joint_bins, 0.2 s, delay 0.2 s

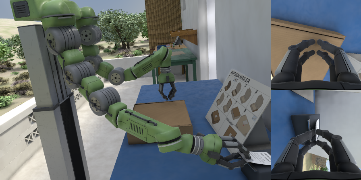R joints 36 27 17 36 84 -52 -69, 725 -466 101, 92 14 -36, 36 5 93, 0, tips 18 -5 146, 18 6 146, -18 6 146, -18 -5 145. L joints -6 -4 51 71 69 -159 -94, 501 152 121, 0 0 -100, 98 18 0, 4, tips 18 10 147, 18 -10 146, -18 -10 147, -18 10 146. Torso joints 738. Base. Camera 500 -1163 544, -14 95 -26, 99 11 -12

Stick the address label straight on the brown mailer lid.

126 127 139 126 110 121 150 0 128 128 128 128 128 128 128 128 128 128 128 128 128 128 128 128 128 128 128 8 128 128 128 128 128 128 128 128 128 128 128 128 128 128 128 128
